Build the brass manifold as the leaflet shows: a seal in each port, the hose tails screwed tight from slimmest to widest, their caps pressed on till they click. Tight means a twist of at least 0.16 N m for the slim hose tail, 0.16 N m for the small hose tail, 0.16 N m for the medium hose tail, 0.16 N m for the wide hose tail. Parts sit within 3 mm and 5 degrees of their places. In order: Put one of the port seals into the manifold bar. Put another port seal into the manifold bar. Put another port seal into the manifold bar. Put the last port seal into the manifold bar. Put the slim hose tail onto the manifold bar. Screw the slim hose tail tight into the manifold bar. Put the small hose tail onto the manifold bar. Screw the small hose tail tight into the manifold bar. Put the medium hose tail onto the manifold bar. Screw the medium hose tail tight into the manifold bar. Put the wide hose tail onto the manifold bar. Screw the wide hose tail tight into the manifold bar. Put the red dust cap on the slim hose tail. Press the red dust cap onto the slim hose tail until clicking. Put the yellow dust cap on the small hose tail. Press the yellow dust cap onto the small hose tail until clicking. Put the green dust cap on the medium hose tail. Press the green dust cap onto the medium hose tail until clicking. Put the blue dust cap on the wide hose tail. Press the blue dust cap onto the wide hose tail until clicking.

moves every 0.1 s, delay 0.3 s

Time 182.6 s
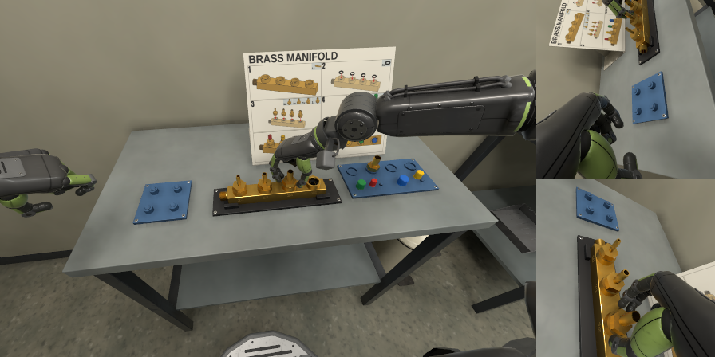C548 R515600341500600500412500547033t515522624i523571625m507571625r490540566l478539559e602529299 L409581310477593530420500440022t517479606i517427607m506457574r490460566l479461560e367546217 E493547

Rt500501500i500499500m500499500
Rt501509498i500496499m499495498r500500499l501500499
Rt501518495i499492497m499492496r500500497l501500497
Rt502523493i499489497m499489495
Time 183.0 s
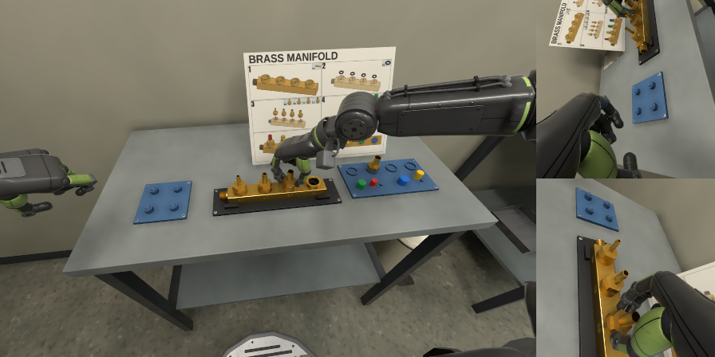C548 R515600341500600500412500547027t515525625i524567626m506567626r490540565l478539559e602529299 L409581310477593530420500440022t517479606i517427607m506457574r490460566l479461560e367546217 E493547

R502499499500507500500r500500497l501500497
R502499499500518500500t502522493i498488497m500488496r500500497l501501498e498495499
R501499499500527500500m500487495l500501498e499502501
R502499499500533500500r500500497l500500498e498510505
R502499500500536500500l500500498
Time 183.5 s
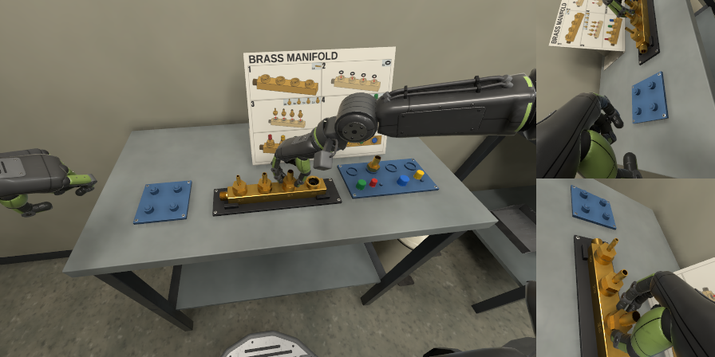C548 R515600341500600500418500557025t515527624i524566625m506567625r491540562l479539555e602528299 L409581310477593530420500440022t517479606i517427607m506457574r490460566l479461560e367546217 E493547

R502499500500541500500r499501497l500501498
R502499499500546500500
R502499499500549500500
R502499499500548499500t503522493r500501499l500501499e457492519
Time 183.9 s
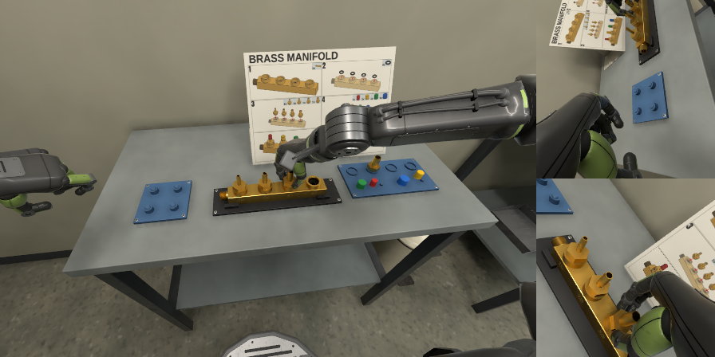C548 R515600341500600500458500591025t515527624i523566625m507567626r490540558l479540553e598530302 L409580310477593530420500440022t517479606i517427607m506457574r490460566l479461560e367546217 E493547

R502499499500548499500
R502499499500548500500e455495514
R502499499500546500500r500501499
R502498499500543499500
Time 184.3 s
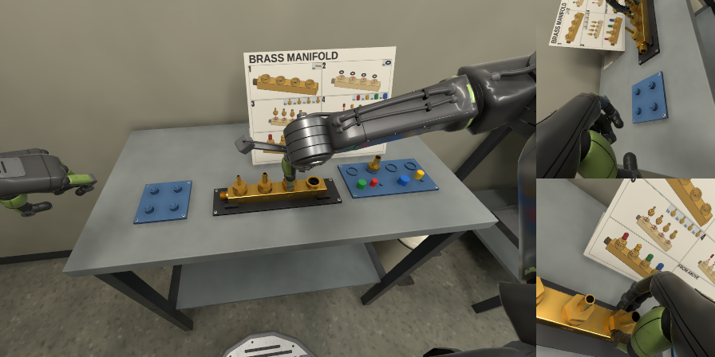C548 R515600341500600500528500596025t515527624i523566625m507567626r490542557l478542551e581528310 L409581310477593530420500440022t517479606i517427607m506457574r490460566l479461560e368546217 E493547

R502498498499539500500e471505507
R502499498500533500500t507522493i499490497r500501499e475495502
R501499499500527500500e477490499
R501498499500523500500t511522493e480488497
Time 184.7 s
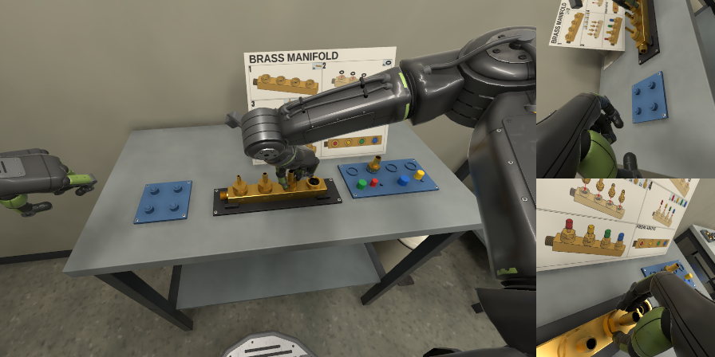C548 R515600340499600499580501560023t511527624i524565625m507566625r490542556l478542551e567529314 L410581310477593530420500440022t517479606i517427607m506457574r490460566l479461560e368546217 E493547

R501498499500519500500
R501498499500515500500t514522494
R501498500500509501500
R501498500500504501500t516522493
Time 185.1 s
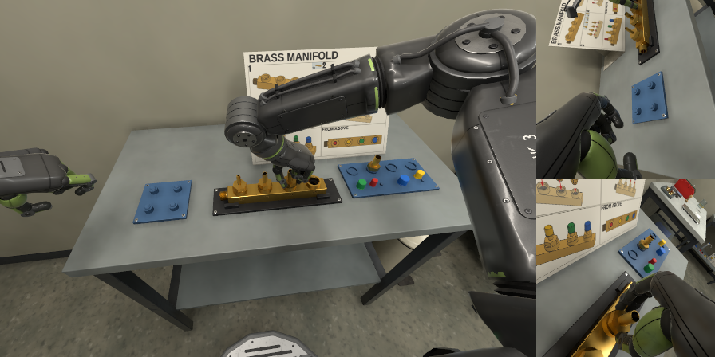C548 R515600340500600500596500529022t508528623i525564625m507566625r490543556l478542551e559525314 L409580310477593530420500440022t517479606i517427607m506457574r490460566l479461560e368546217 E493547

hold
Rt517522493i497489496m499488495
Rt513518495i497491497m499490496
Rt505507499i499497499m500496499
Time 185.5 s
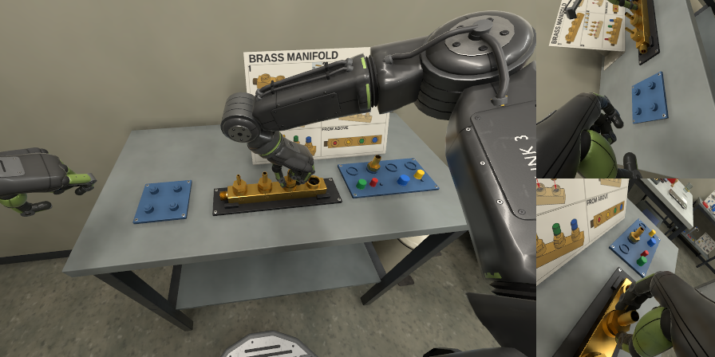C548 R515600340500600500598500522022t508528623i525564625m507566625r490543556l478542551e558525314 L409580310477593530420500440022t517479606i517427607m506457574r490460566l479461560e367546217 E493547

Rt500499500i500501500m501501500
Rt500497500i500503500m501503500
Rt501495500i500505500m500506500
Rt504489500i500512500m500511500r500499502l500500502
Rt506490500i499510500m500508500r500498506l500499503
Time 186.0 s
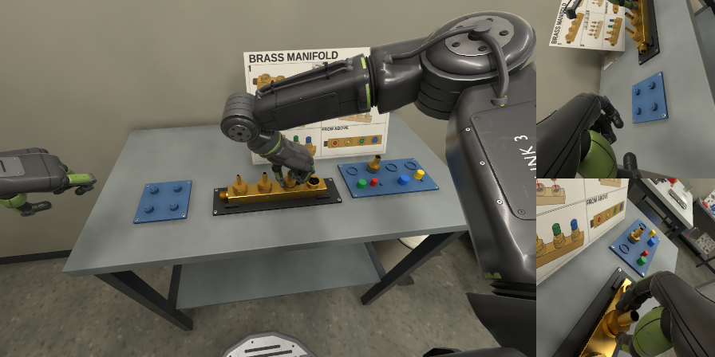C548 R515600340499600500598501522026t507526624i525566625m507567625r490543556l478542551e558525314 L409580310477593530420500440022t517479606i517427607m506457574r490460566l479461560e367546217 E493547

Rt505494501i499506500m500505500r500499505l501497504
Rt503499501i499501500r500497504l501498505
Rr500498504l500500503
R501499499t501501500l500500503
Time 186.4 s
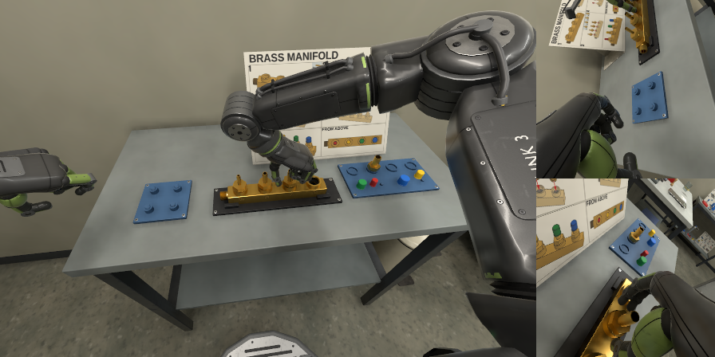C548 R515600340499600500598501521046t513516624i524577625m507577626r490541560l478540554e558525314 L409580310477593530420500440022t517479606i517427607m506457574r490460566l479461560e367546217 E493547

R501490499500498500500e500492497
R502478499500496500500r500501502e502484494
R509469501502492500500l500500501e508472488
R517467504505488499500e517468484
